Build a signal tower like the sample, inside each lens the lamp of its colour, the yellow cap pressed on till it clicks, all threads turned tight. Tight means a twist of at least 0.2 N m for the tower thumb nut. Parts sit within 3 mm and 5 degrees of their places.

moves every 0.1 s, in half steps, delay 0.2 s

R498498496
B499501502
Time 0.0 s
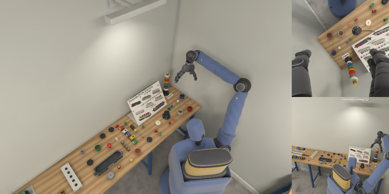C548 R589782555500600500400500491152t500408677i515590678m485590678e678741490

B498504508
B496507516
B494510524
B492514531
B490518539
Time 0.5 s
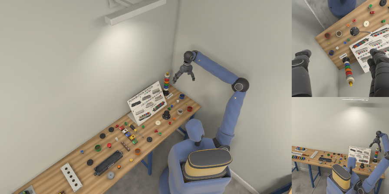C548 R583783553500600499401500488152t500408677i515590678m485590678e674741491

B488520546
B486523553
B484526559
B482528565
B481530569
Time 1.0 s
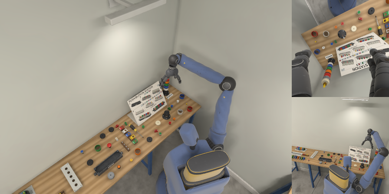C548 R553782542500600499404500474152t500408677i515590678m485590678e651741495

B480532574
B479533576
R500498498 B478534579
B477535581
B477536583
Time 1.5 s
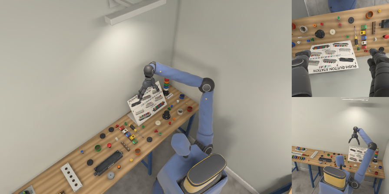C548 R499783508500600499415500447152t500408677i515590678m485590678e612741492

B477536584
B477536583
B477536582
B478534579
B479533577
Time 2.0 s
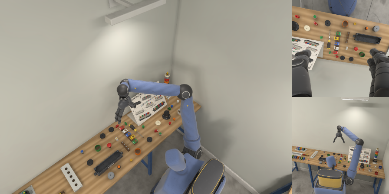C548 R457783456501600500436500423152t500408677i515590678m485590678e569741475

B480532573
B480531570
B482528565
B484526559
B486523553
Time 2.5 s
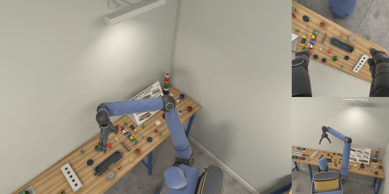C548 R435783405501600500458500409152t500408677i515590678m485590678e536741450

B488520546
B490517539
B491514532
B493511525
B496507516
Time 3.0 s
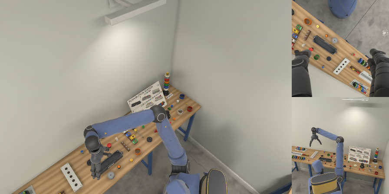C548 R428782362501600500477500403152t500408677i515590678m485590678e518741427

B498504508
hold
hold
hold
hold
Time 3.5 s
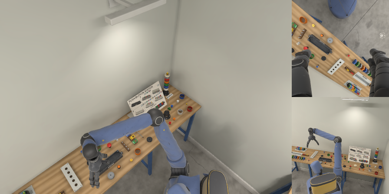C548 R427783353501600500481500402152t500408677i515590678m485590678e514741420

hold
R502494498
R502488498e496492502
R502480498e496484502
R503474496e496476502
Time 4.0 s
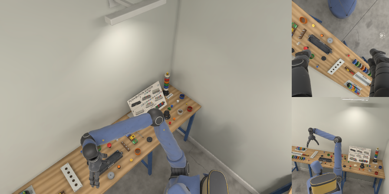C548 R427782353501600500481500402152t500408677i515590678m485590678e514741420

R502470496e496472502
R502464498e496466502
R502458498e496462502
R502450498e497462504
R502444496e497462506
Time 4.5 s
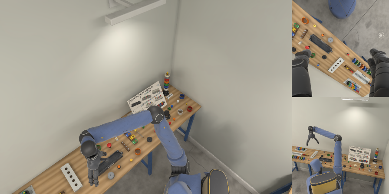C548 R427775353501600500481500402152t500408677i515590678m485590678e514734420

R502450496e497462504
R502458498e496462502
R502460498e496462502
R504458498e496462502
R503456496e496462502
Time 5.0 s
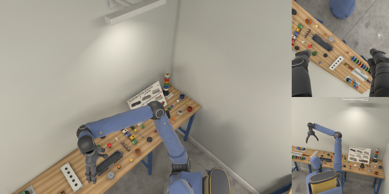C548 R427762353501600500481500402152t500408677i515590678m485590678e514722421

R503456496e496462502
R502460496e494462503
R502458498e494460503
R502454498e496460502
R502454498e496460502
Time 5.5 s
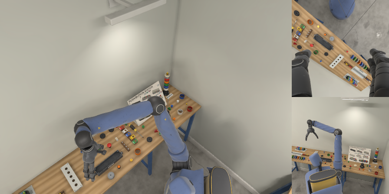C548 R427751353500600500481500402152t500408677i515590678m485590678e514711421

R503456496e496462502
R502458496e494462503
R502458496e494462503
R502458498e496462502
R504458498e496462502
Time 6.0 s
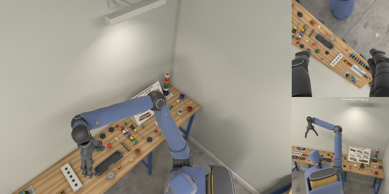C548 R427740353501600500481500402152t500408677i515590678m485590678e514700421

R503458496e496462502
R502458496e494462503
R502456496e496462502
R502456498e496462502
R504458498e496462502
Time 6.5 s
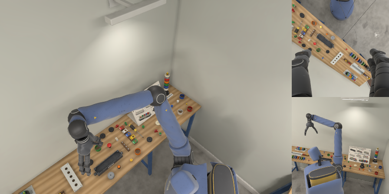C548 R427728353501600500481500402152t500408677i515590678m485590678e514689421

R504460498e494462503
R502456496e494462503
R502456496e494462503
R503456496e496462502
R503458496e496462502
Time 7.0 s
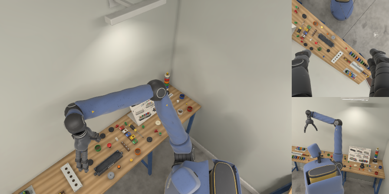C548 R427716353501600500481500402152t500408677i515590678m485590678e514678421

R502458498e494462503
R502458498e494462503
R502458496e496462502
R503458496e496462502
R503458496e496462502
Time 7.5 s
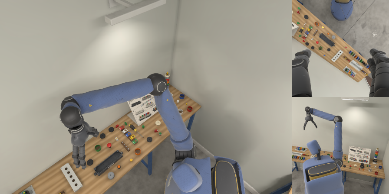C548 R427706353501600500481500402152t500408677i515590678m485590678e514667421

R503456496e494462503
R502456496e494462503
R502456498e494462503
R502458498e494462503
R503458496e496462502
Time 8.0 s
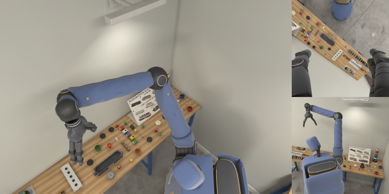C548 R427694353501600500481500402152t500408677i515590678m485590678e514656421

R503460496e494462503
R503466496e494462501
R502472496e494466501
R502480496e494478501
R504486498e494490503
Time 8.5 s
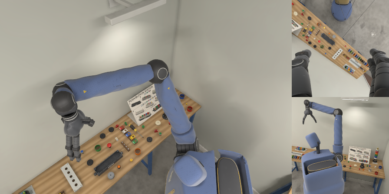C548 R427685353500600500481500402152t500408677i515590678m485590678e514644421

R504492498
hold
hold
hold
R503494496
R503488496e494492503
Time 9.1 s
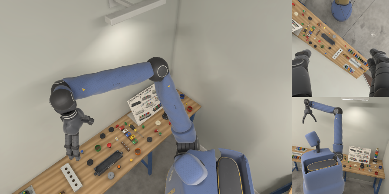C548 R427683353501600500481500402152t500408677i515590678m485590678e514641421

R502476496e494480503
R502464496e494468503
R503456496e496462502
R503448496e497460504
R503446496e495462505
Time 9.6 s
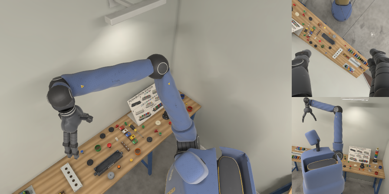C548 R427677353501600500481500402152t500408677i515590678m485590678e514636420

R502450496e495462505
R502456496e494462503
R502458496e494462503
R503454496e497462504
R503456496e497462504
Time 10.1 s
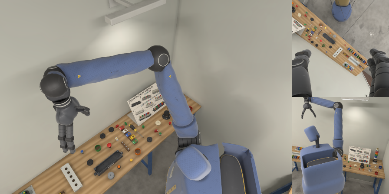C548 R427665353501600500481500402152t500408677i515590678m485590678e514625421

R504458498e496462502
R504458498e494462503
R503456496e494462503
R502456496e494462503
R502460496e494462503
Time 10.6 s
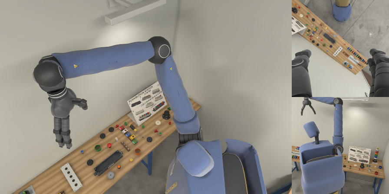C548 R427653353501600500481500402152t500408677i515590678m485590678e514614421

R503458496e494462503
R503454496e495462505
R503456496e494462503
R503462496e494462503
R503470496e494462501
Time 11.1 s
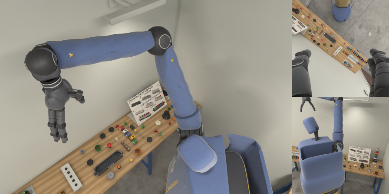C548 R427641353501600500481500402152t500408677i515590678m485590678e514603421

R502480496e494474501
hold
hold
hold
hold
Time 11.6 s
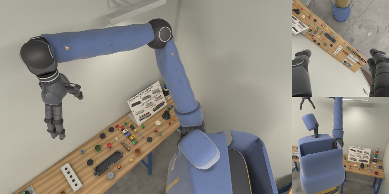C548 R427636353501600500481500402152t500408677i515590678m485590678e514594420

hold
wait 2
R505498495500502498500
R505500495498502498500
R505502495496502498500
R505502495496504497500e486512520
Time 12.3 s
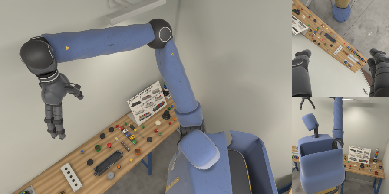C548 R427636353501600500480500402152t500408677i515590678m485590678e514594420

R507502495495506495500
R509504495495508493500e483516526
R511504493493508493500e481516528
R511504493491508491500e482518530
R511502495491510491500e484520534
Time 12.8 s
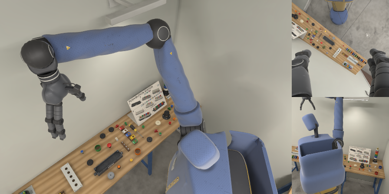C548 R429638353505600496476497403152t500408677i515590678m485590678e512596425

R512504497491512489500e482524536
R513506494490512487500e479526541
R516504496490514487500e479528545
R516502496488514485500e479530547
R516502498488516485500e480534549
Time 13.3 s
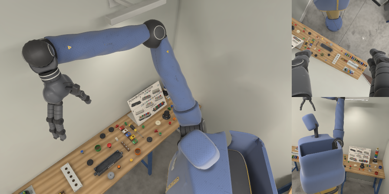C548 R431639352514598486466492406152t500408677i515590678m485590678e508601433

R518500498488516483500e478536553
R518500500488516481500e478540555
R518498502488518481500e481542557
R519498504487520479500e479546559
R521496506487520477500e481550561
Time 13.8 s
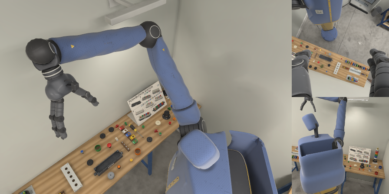C548 R435640352525593473451488414152t500408677i515590678m485590678e504609445

R521494508489520477500e481554563
R521492510489522477500e484558564
R520490512489522475500e484560566
R520490514489522473500e486564568
R520488518488522471500e490568570
